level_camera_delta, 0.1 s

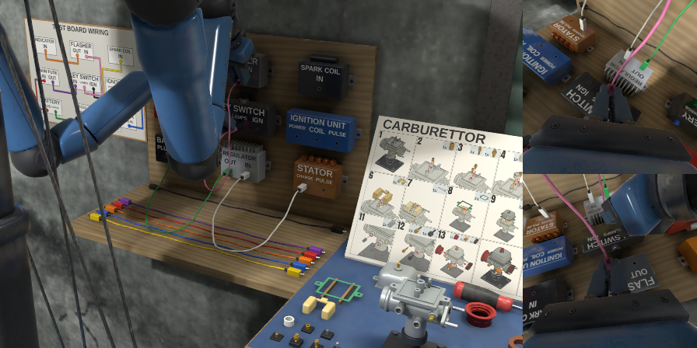R -41 322 1467, 21 75 62, -87 -14 47, 12. L -72 443 1483, 64 67 38, -76 50 41, 12. Base. Camera 677, 1 36 93, 100 -2 0

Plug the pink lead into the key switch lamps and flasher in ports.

R502500504499500500488 L503500504500500500488
